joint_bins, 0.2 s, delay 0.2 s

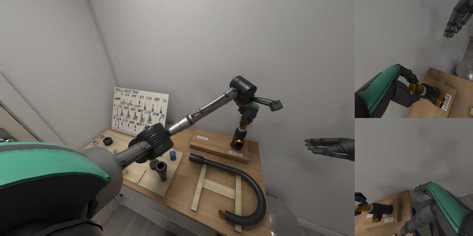R joints 48 39 -24 75 80 -67 47, 624 -204 971, -8 86 -50, 91 -15 -40, 96, tips 15 -12 123, 21 106 124, 4 106 125, -13 107 122, -28 104 102. L joints 64 12 -43 79 33 -82 17, 630 30 990, 2 5 -100, -93 38 0, 22, tips 16 -27 124, 24 -63 126, 7 -65 125, -10 -43 56, -22 -41 51. Torso joints 270. Base. Head 32 31. Camera 120 48 1340, 67 46 -59, 53 -84 -5

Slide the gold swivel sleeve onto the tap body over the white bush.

128 128 128 128 128 128 128 255 128 128 128 128 128 128 128 128 128 128 128 128 128 128 128 128 128 128 128 128 128 128 19 128 128 128 128 128 128 128 128 128 128 128 128 128 128 128 128 128 128 128 128 128
